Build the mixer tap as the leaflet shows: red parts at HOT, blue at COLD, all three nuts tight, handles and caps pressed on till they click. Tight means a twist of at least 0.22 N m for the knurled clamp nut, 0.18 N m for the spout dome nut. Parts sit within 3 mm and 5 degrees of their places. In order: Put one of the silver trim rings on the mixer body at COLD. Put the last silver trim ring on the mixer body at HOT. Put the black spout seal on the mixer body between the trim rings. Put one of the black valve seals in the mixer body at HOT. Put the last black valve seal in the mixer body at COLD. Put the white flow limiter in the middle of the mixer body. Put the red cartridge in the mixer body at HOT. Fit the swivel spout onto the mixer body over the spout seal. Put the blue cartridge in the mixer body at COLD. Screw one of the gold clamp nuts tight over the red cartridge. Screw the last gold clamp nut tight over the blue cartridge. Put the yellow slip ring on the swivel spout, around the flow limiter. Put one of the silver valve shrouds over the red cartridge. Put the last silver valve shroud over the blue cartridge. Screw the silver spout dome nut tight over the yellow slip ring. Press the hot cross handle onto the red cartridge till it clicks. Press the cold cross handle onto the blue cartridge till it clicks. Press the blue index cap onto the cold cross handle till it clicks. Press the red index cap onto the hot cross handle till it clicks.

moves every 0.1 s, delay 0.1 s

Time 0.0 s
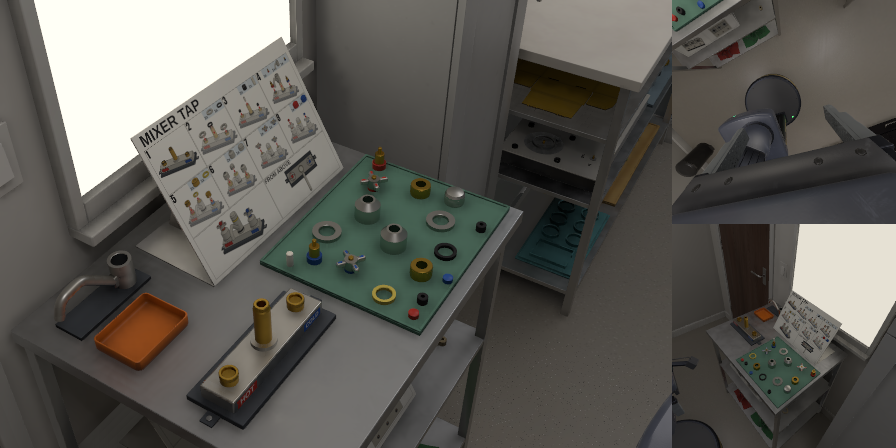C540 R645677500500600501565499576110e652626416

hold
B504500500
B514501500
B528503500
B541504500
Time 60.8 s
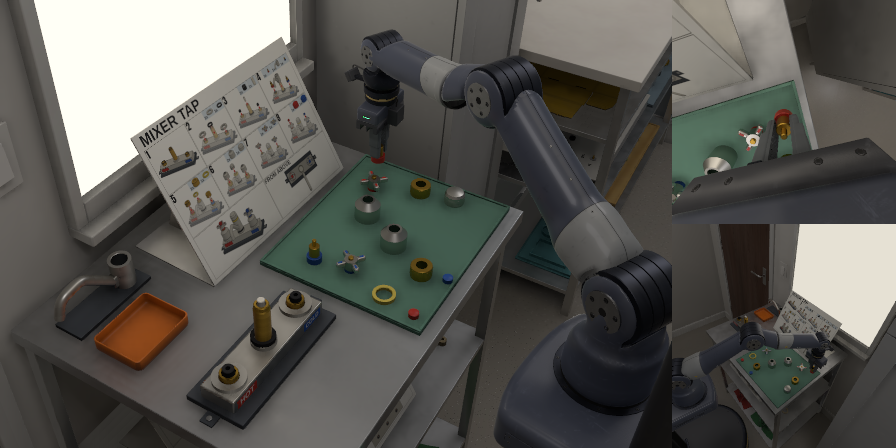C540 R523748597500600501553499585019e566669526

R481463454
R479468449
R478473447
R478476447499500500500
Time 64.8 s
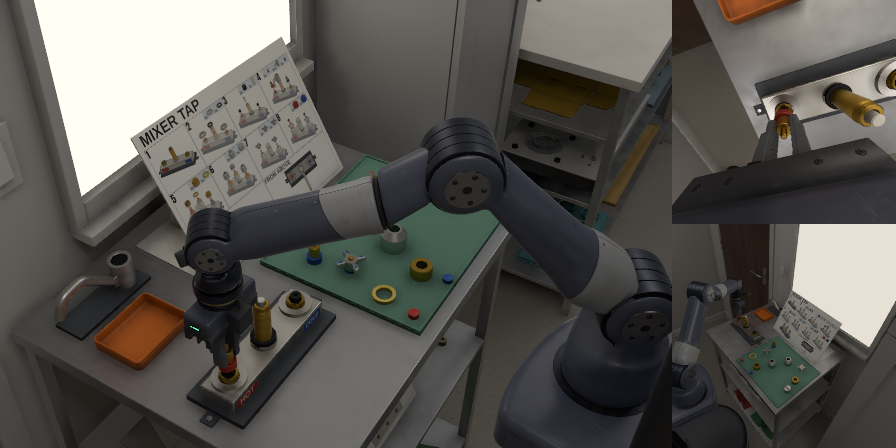C540 R460742455500600500553500585019e540655457

R501509500
R501508500
R501505500
hold
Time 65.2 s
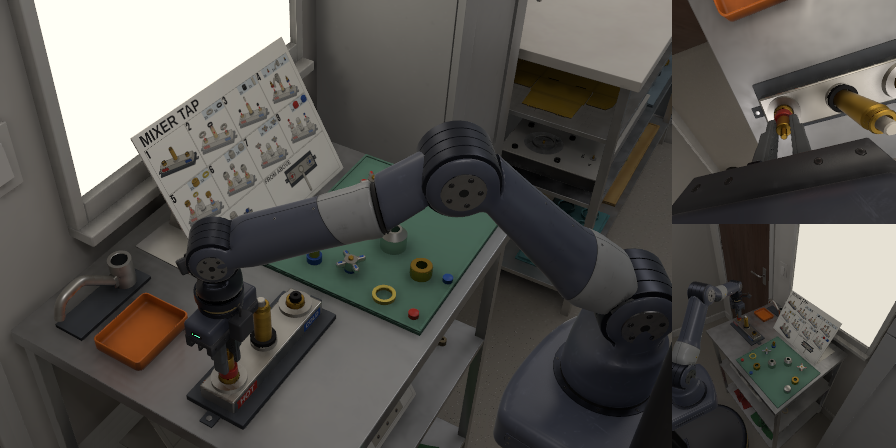C540 R460746455500600500553500585019e539656457

hold
R501502500500500500512
hold
hold
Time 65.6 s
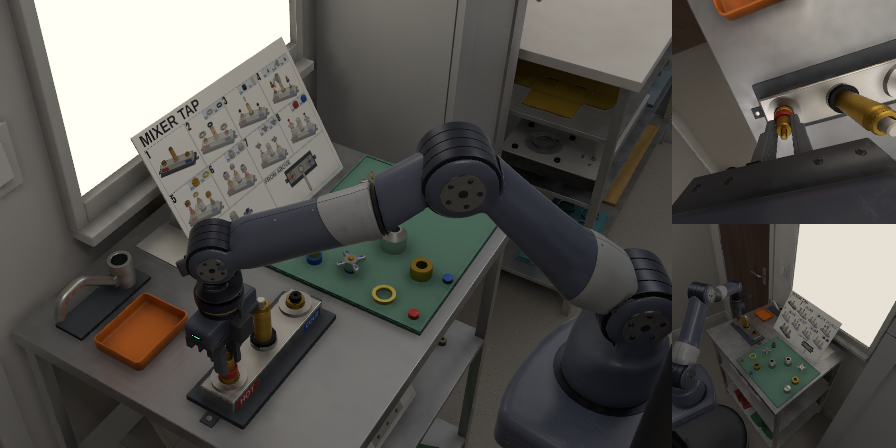C540 R460747455500600500553500585025e538657457

hold
R501491501
R501478501
R499470502500502501500
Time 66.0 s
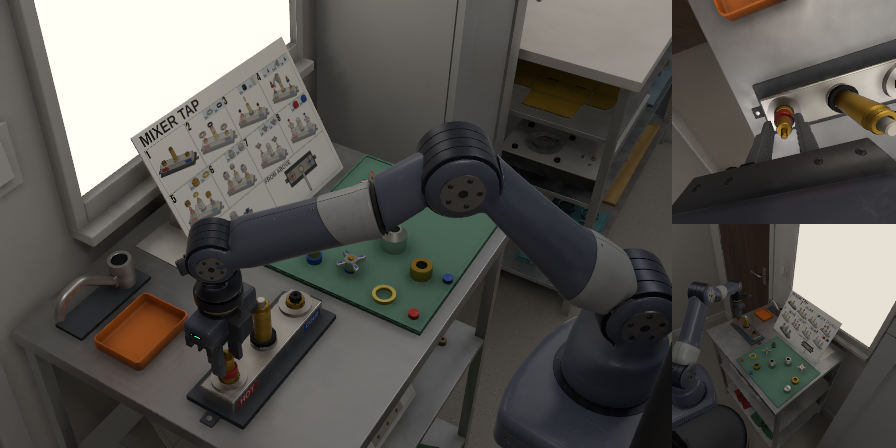C540 R460744455500600500553500585031e539656457

R495472506500507503500
R487480514501516507500
R477488523501526511500
R469495528500532514500
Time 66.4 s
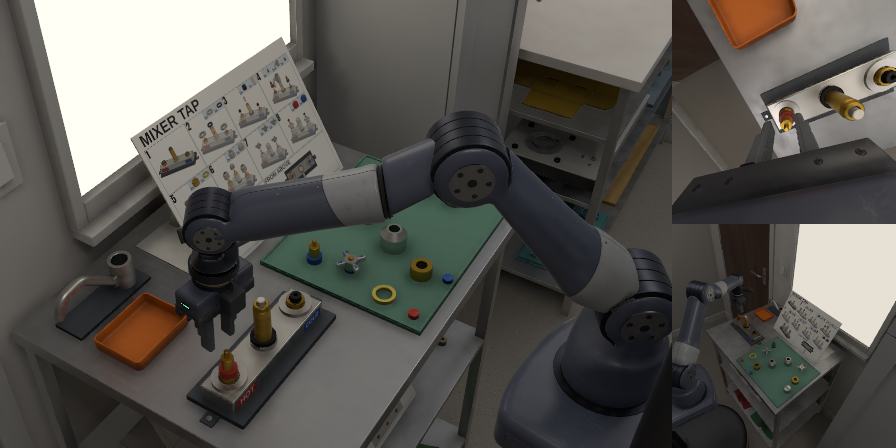C540 R454734461490599502571506570031e541654459

R466500531499535516500
R465501531497536517500
R466503532495536518500
R465505532493536519500
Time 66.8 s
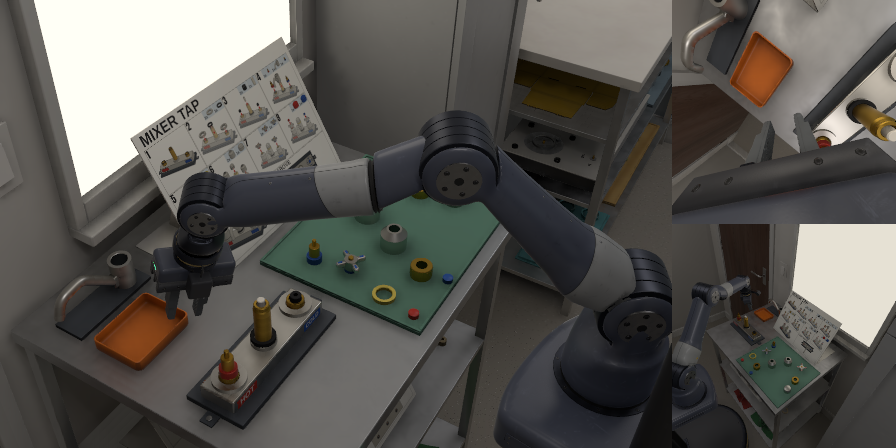C540 R440734472472596508592524531031e539656462

R465506532491535520500
R466507532489533521500
R467508532487532521500
R467509531485531521500
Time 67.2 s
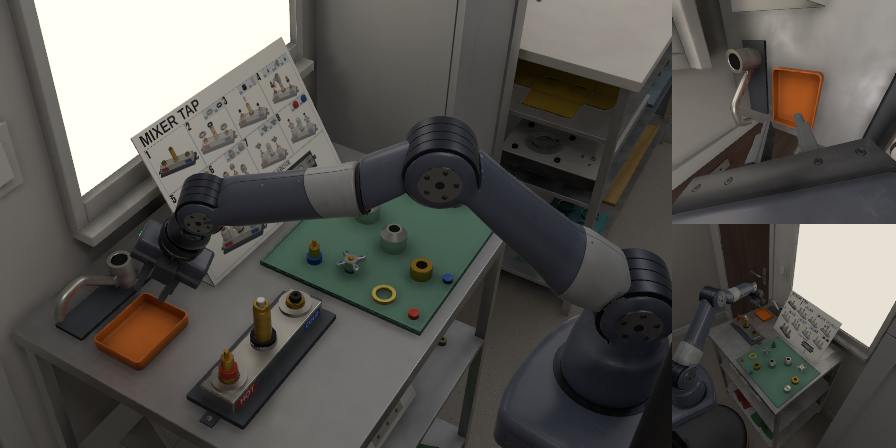C540 R425737487451586514583551478031e535662467

R466510531483529521500
R469510529484526520500
R474511525485522518500
R481511518488516514500
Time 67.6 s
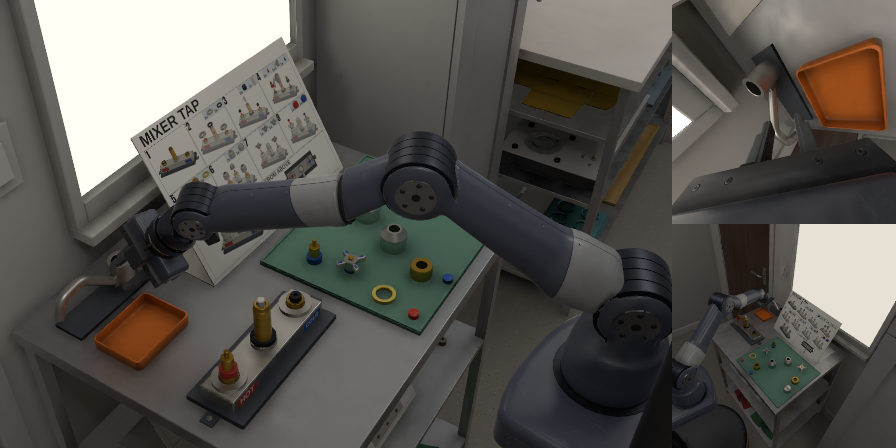C540 R410743501433571520543559432031e528674474

R488511513492511510500
R493508507495506506500
R498504503498502503500
hold
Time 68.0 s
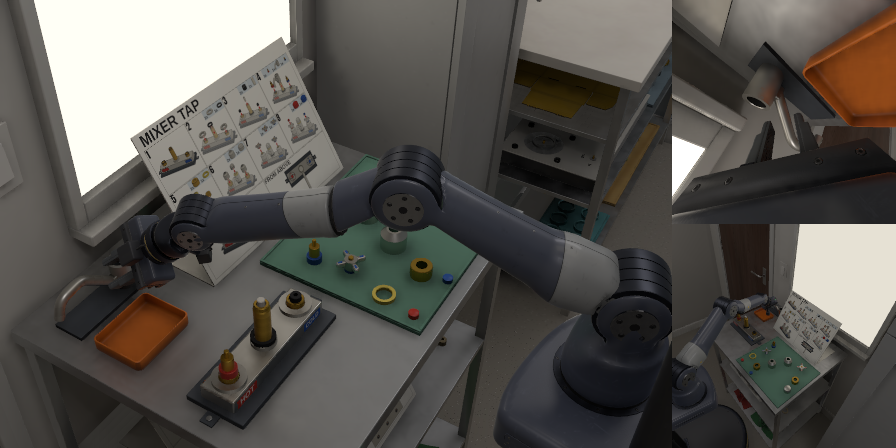C540 R406746505428566521530557423031e526679476

hold
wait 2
R501499499
hold
hold
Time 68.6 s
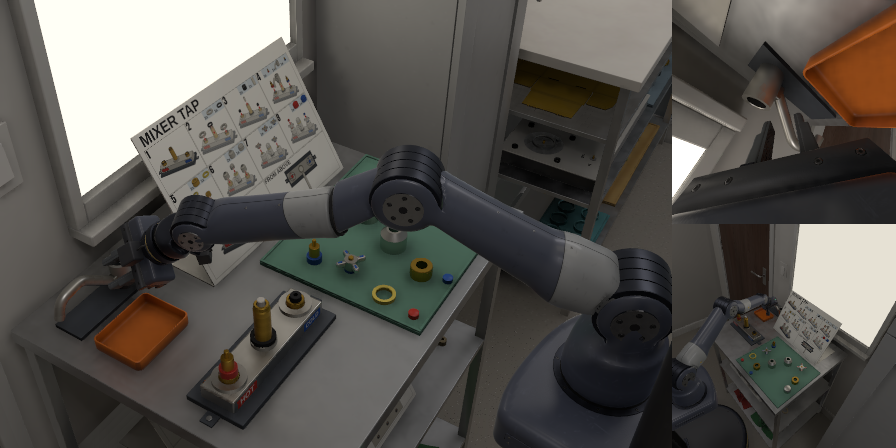C540 R406746504428566521530557424031e526679476

hold
R496504502
R491510504
R488513505
R489510504500501500500
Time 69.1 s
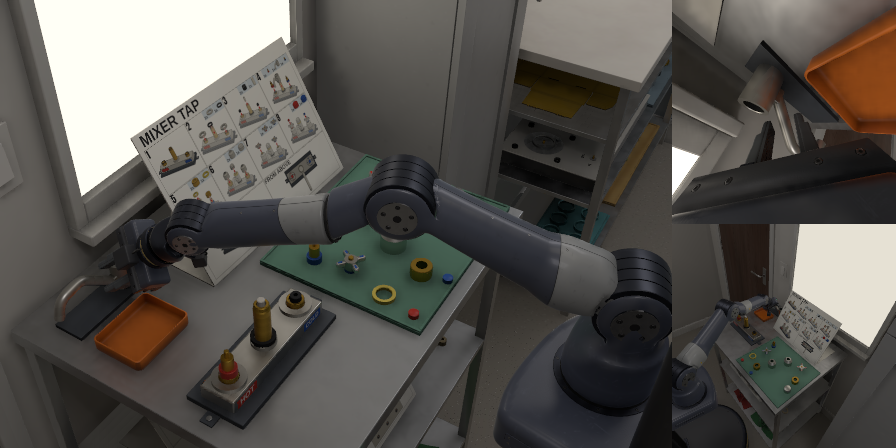C540 R403750506428566521530557424031e524683476

R492507503
R495504501
R498501501
hold
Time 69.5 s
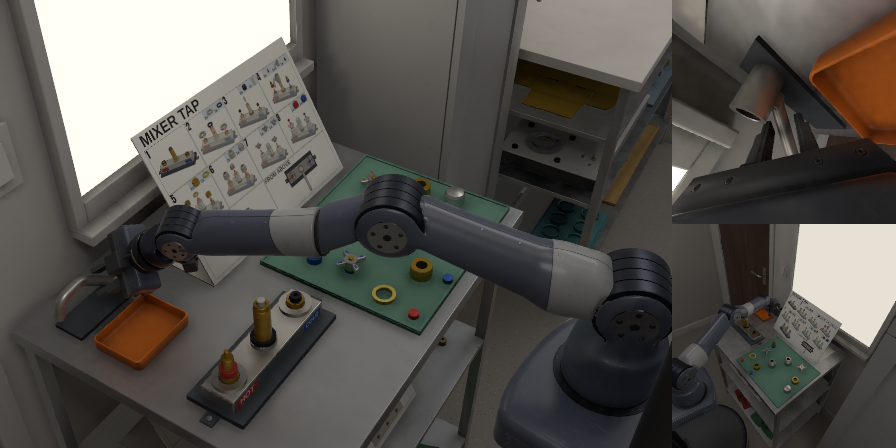C540 R399753507428566522530557423031e521692477

hold
R501499500500500500469
hold
hold
